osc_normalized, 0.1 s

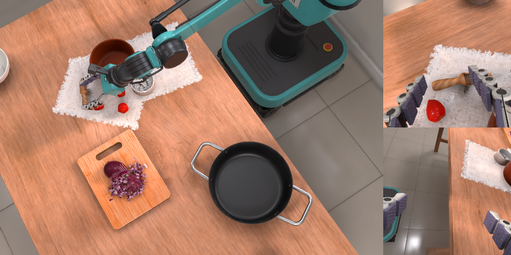R 471 -220 138, 20 73 -65, 98 -15 13, 116. L 967 59 56, 69 -34 -63, -39 -92 7, 70. Camera 914 722 1315, -13 -29 -95, -85 53 -4

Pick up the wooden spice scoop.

[0.000, 0.000, 0.000, 0.000, 0.000, 0.000, -1.00, 0.007, -0.001, -0.012, 0.000, 0.000, 0.000, -0.21]
